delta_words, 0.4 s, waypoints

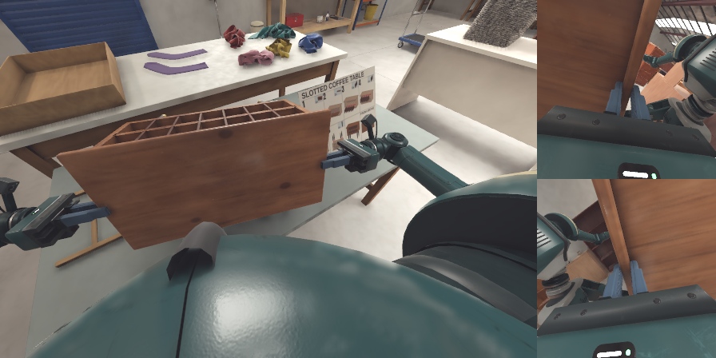R 144 349 326, -96 2 -28, -26 33 91, 16. L -349 345 188, 96 2 28, 27 -33 -90, 16. Base. Head -17 52. Camera 580, 0 79 61, 100 0 0

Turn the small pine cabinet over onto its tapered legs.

R left 21 up 144 away 61 tipnear 24 ccw 1 tipright 6 close 16 L left 17 up 147 away 66 tipnear 23 ccw 1 tipright 8 close 16 B500500500 E500500
